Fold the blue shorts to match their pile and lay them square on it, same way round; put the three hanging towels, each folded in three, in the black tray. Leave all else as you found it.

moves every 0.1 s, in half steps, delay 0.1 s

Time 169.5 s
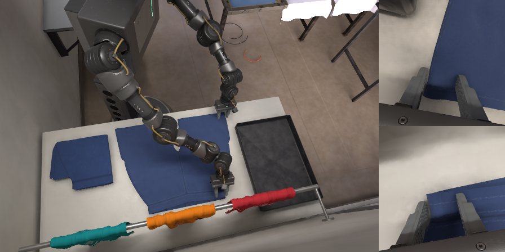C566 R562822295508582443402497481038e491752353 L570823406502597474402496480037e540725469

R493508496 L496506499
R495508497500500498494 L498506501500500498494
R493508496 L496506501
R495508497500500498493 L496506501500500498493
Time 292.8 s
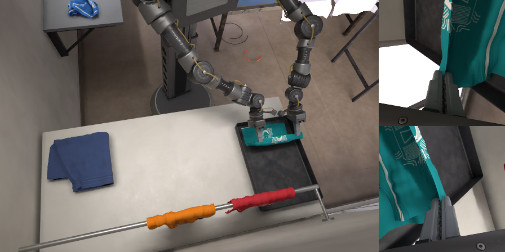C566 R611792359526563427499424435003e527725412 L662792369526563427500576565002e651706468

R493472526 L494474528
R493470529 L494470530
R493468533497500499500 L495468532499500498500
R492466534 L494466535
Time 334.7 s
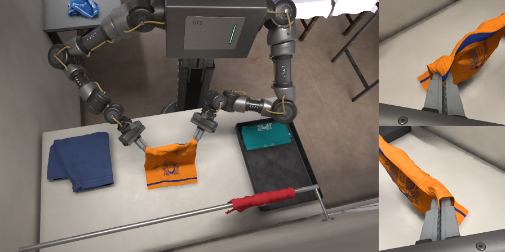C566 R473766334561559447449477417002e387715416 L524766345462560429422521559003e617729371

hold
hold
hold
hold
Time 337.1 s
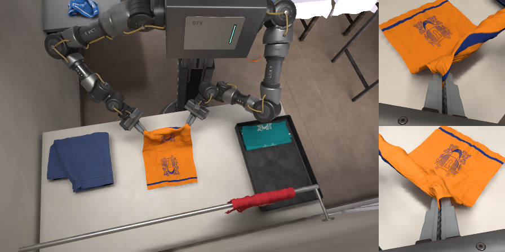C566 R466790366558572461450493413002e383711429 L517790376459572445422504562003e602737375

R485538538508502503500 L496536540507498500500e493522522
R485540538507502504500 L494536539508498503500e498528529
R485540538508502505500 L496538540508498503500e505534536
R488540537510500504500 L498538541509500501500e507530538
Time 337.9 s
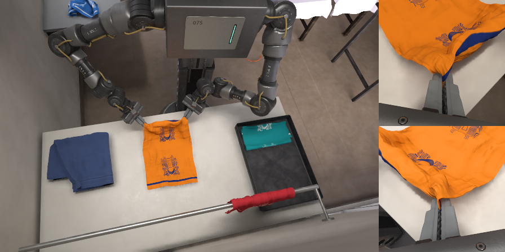C566 R463804382556577470450503413002e384713435 L514805393457578454422495562003e604749390

R488536530507502504500 L497532531506500502500
R488532526507500504500 L499532528507500500500
R489530521505500503500 L498530525506500502500
R490528520505502503500 L501528522504498500500
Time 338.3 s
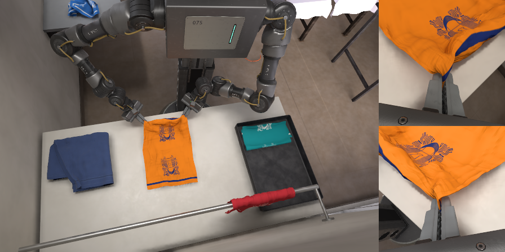C566 R462811389555579474451506413002e385715437 L513811399457579457422491562003e605753397

R489526517505502503500 L500524519504498500500
R489524514 L498522518504500500500
R490524512503500502500 L500522514504500500500
R491522511 L501520513
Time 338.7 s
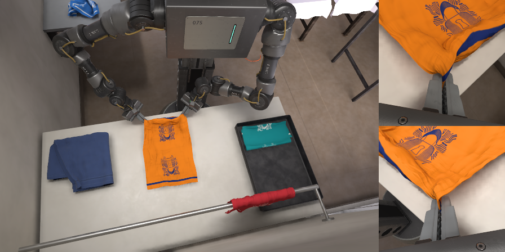C566 R461815393555580477450509414002e386717438 L512816403456580460422488562003e606756402

R493518507502502504500 L502516508503500499500
R491514506502502504500 L501512506e501502503
Le498500499
L503504502
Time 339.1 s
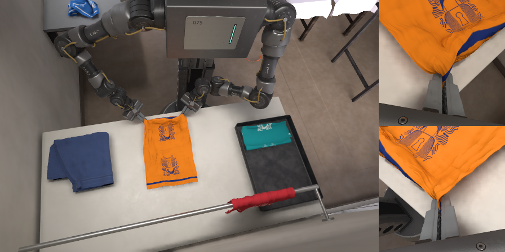C566 R461818395554581478450510414002e387719439 L512818405456581461422487562003e606757405

hold
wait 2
R492502497501502503508 L504502500501498498507
R490502496501502503518 L504500500501498498517
R492500497499500502500 L506498502
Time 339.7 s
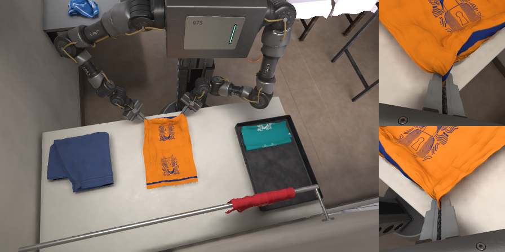C566 R460818395554581478450510414008e387719439 L512819405456581461422487561003e606757405

R494498501500500500510 L504498500499500502518
R494498501500500500500 L504496500
R493496500 L506494502
R489494498 L511494502
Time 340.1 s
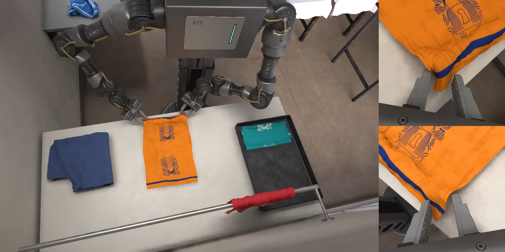C566 R459818395553582478450510414031e386718439 L513818405456581461422487561030e607757404

R483492497498500499500 L517492503
R477490495 L523490505498500499500e511498498
R471488493497500501504 L528488504497500498503e516502508
R469486492496500500500 L532488506e520506520
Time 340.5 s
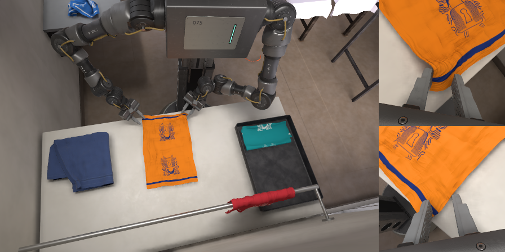C566 R455817394554581478450510414031e385715439 L516816406456581461422487561030e609757403

R471484493497500498505 L530486505497500501505e521506523
R478484493498500499500 L522486502496500500500e513506520
R487486494497500501500 L516488501e507506519
R494490494496498502500 L507488500497502498500e500506514
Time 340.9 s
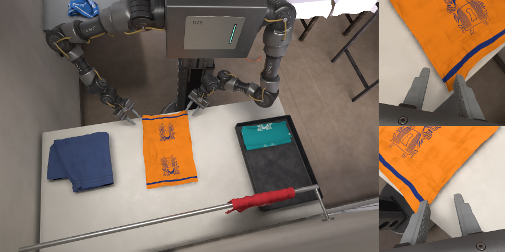C566 R449813393554581476450508414036e382709438 L522813407456580459422489562035e613758407

R499490494495494504500 L502490497496504495500e498506511
R502490494494490506500 L500490496495508492500e497506512
R504490493493486507500 L499490494495512490500e498504511
R505488492491482511500 L498490492495518485500e493500496
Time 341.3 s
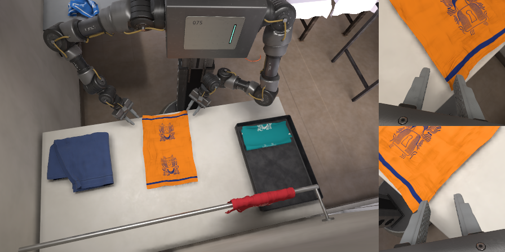C566 R449811391553581475453504412036e381707437 L523811407458581459424493564035e613759410

R505488489490480512503 L498488489495520482503e488492478
R507490488489478514500 L500488486493522481500e484488469
R509490486488476516500 L498490485493524481500e485486467
R509490489487474518500 L498492485492524479500e490490470
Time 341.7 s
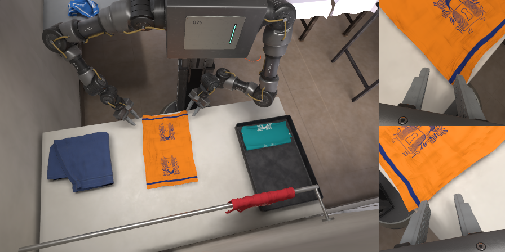C566 R450809389549584476466493406038e381707435 L523809405462584461434505575038e611758407

R507490488487474518500 L498490485495524478500e495492482
R510490488488474519500 L496490483495524478500e501500498
R510492485488476519500 L499492483495524478500e502506511
R511492486491476518500 L499492483497524479500
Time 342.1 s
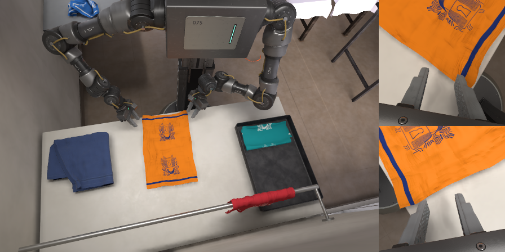C566 R452807386542588477486481403039e382708433 L522807401469588463450518585038e610756403

R511494486492478516500 L497492482497522482500
R511494486492482516500 L496496483499518483500
R509496486495486516500 L496496481499514483500
R509498486496490514500 L496496481501510484500
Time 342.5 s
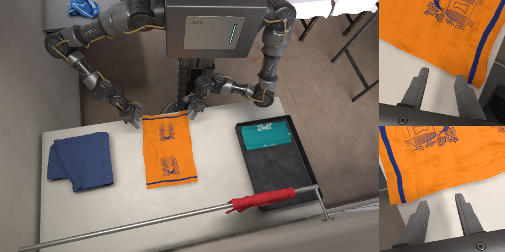C566 R454805383535591477505474404039e383711430 L522805397476591466467525591038e609758408

R512498484499492513500 L495498482503506488500
R514500485501496513500 L495500482505502489500
R514502485503500514500 L494502480506502490500
R515506484505500515500 L493504477509500489500
